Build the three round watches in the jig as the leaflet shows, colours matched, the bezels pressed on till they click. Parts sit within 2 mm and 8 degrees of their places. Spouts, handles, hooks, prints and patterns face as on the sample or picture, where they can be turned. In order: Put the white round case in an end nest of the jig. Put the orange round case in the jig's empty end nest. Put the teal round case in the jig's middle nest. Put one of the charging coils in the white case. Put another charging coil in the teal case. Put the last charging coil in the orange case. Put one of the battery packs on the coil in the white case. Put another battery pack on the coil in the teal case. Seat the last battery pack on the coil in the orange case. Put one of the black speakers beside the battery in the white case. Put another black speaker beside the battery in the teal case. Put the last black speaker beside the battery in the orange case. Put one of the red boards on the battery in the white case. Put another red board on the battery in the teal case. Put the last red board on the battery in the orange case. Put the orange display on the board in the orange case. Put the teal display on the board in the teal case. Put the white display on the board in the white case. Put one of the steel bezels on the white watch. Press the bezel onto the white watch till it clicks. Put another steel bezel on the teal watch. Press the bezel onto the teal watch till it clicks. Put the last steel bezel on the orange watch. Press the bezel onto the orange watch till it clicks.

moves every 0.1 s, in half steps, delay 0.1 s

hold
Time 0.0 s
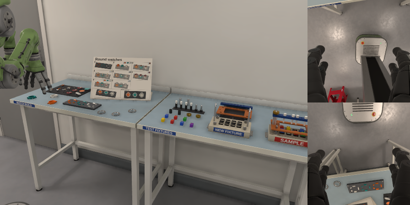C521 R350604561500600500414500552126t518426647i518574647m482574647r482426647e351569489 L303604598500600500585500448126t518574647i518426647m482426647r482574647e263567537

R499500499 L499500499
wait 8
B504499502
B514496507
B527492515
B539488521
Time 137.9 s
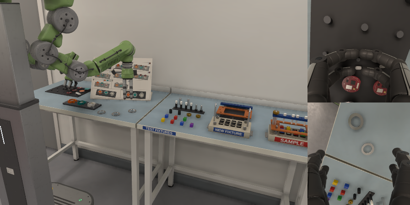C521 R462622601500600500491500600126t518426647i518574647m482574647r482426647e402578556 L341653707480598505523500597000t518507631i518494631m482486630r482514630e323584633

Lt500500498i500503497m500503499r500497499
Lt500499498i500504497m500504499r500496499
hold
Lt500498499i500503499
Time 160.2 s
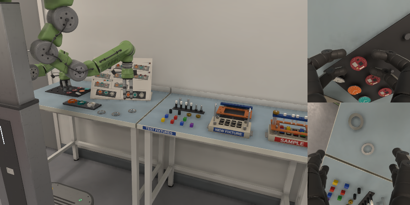C521 R462622601500600500491500600126t518426647i518574647m482574647r482426647e402578556 L342649684500600500449500586042t518529631i518471631m482471631r482529631e314595613

L500518497
L500510497
hold
hold
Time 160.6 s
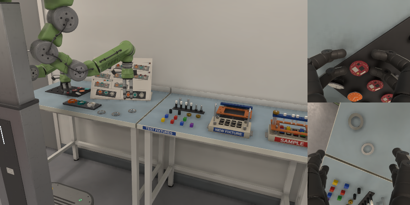C521 R462622601500600500491500600126t518426647i518574647m482574647r482426647e402578555 L342653684499600500450499587042t518529631i518471631m482471631r482529631e314596612

hold
Lt500493500i500505500m500505500r500495500
hold
Lt500494500i500505500m500505500r500495500
Lt500502500i500501500m500501500r500499500
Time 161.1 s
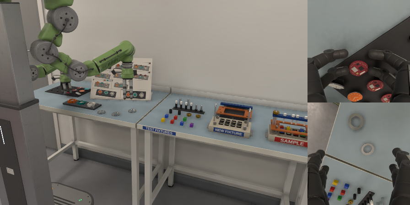C521 R462622601500600500491500600126t518426647i518574647m482574647r482426647e402578556 L343652684499600500450499587032t518523631i518475631m482474631r482525631e314596612

Lt500501499i500503499m500503499r500497499
Lt500500499i500505498m500505498r500495498
hold
Lt500497499i500505498m500506498r500494498
Lt500497499r500493498
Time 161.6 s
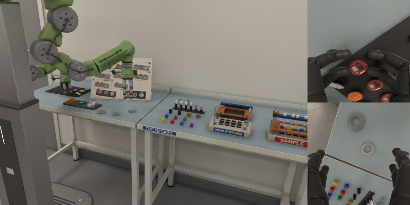C521 R462622601500600500491500600126t518426647i518574647m482574647r482426647e402578556 L343652684500600500450499587027t518523630i518480629m482476630r482524630e314596612

Lt500497499i500503499m500507498
Li500503499m500508497r500492497
Lm500509497r500491497
Lt500502502i500495503m500502501r500498501
Lm500503501
Li500495502r500497500
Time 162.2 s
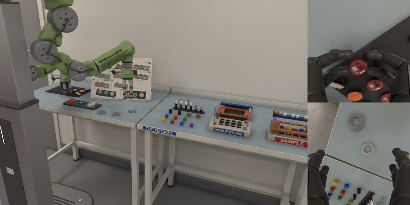C521 R462622601500600500491500600126t518426647i518574647m482574647r482426647e402578556 L343652684500600501450499587023t518521630i518482629m482476631r482524631e313596612

L499488499
L500462497m500504500
L515446481m500504499r500496499
L539452455
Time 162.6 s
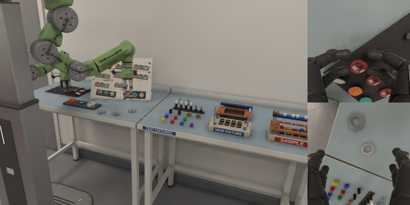C521 R462622601500600500491500600126t518426647i518574647m482574647r482426647e402578556 L344646682500600501450499587027t518522631i518478630m482477632r482524631e314595612

L557468433m500504498r500495499
L568484421500502500500m500505498
L572494419r500495498
L572500419499502501500m500505497r500494498
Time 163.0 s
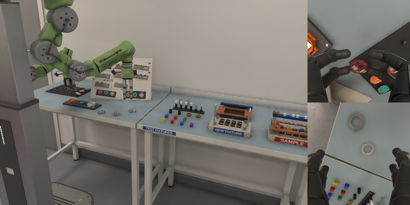C521 R462622601500600500491500600126t518426647i518574647m482574647r482426647e402578556 L357642667499600501451498587027t518522631i518478630m482477632r482524632e315596605

L572500419m500506497r500494497
L570500421499502499500
L570498421499502499500m500506497
L570498418499502499500r500493497
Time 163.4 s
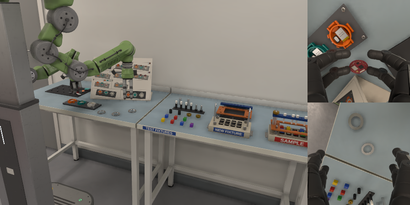C521 R462622601500600500491500600126t518426647i518574647m482574647r482426647e402578556 L373642651498600501452498588027t518522631i518478630m482477631r482524632e318596600

L570500418499502499500m500507497
L572500419499502499500m500507496r500492496
L572498419499502499500
L569500422499502499500m500508496
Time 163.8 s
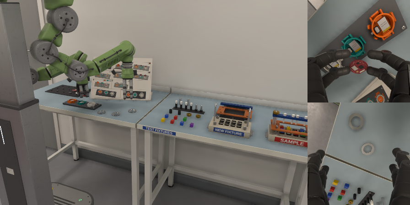C521 R462622601500600500491500600126t518426647i518574647m482574647r482426647e402578556 L389642634498600501453498588027t518522631i518478630m482476631r482523631e323596598

L556510437r500492496
L532526462m500509496
L512530484r500491496
hold
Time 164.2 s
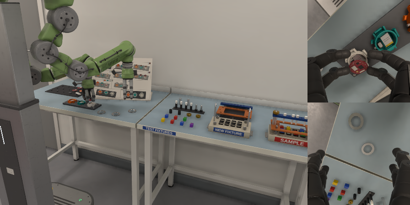C521 R462622601500600500491500600126t518426647i518574647m482574647r482426647e402578556 L397645625498600501454498589027t518522631i518478630m482476631r482523631e327596597

Lm500510496
Lr500490495
hold
Lm500511496
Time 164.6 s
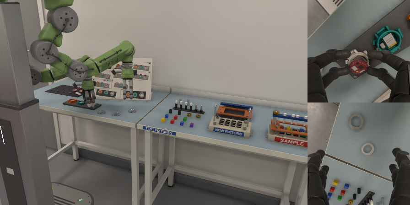C521 R462622601500600500491500600126t518426647i518574647m482574647r482426647e402578556 L397646625499600500454499589027t518522631i518478630m482476631r482523631e327596597

L497500500
L497502500504502496500m500512495
L497504500507504490500r500489495
L496504499507504487500
